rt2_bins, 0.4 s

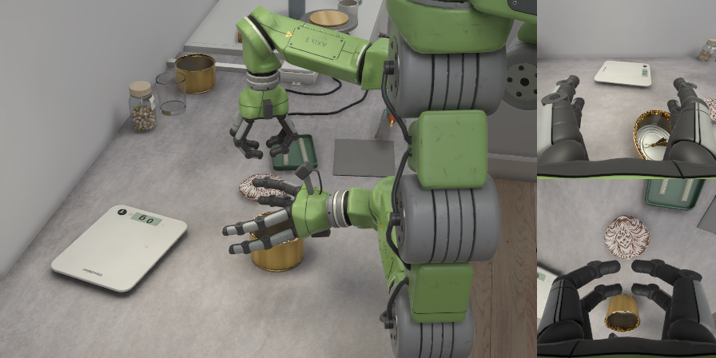R 591 -113 865, 0 0 -100, -65 -76 0, 13, tips 18 -15 130, 18 14 130, -18 14 131, -18 -14 131. L 464 91 889, 91 34 -26, 35 -94 0, 126, tips 18 74 147, 18 -74 147, -18 -74 147, -18 74 147. Camera -293 976 1711, 53 -65 -54, -79 -62 -2

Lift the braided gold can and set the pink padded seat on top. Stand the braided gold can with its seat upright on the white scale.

0 141 115 91 128 128 149 230 128 128 128 128 128 128 128 128 128 128 128 128 123 83 113 128 129 100 0 128 128 128 128 128 128 128 128 128 128 128 128
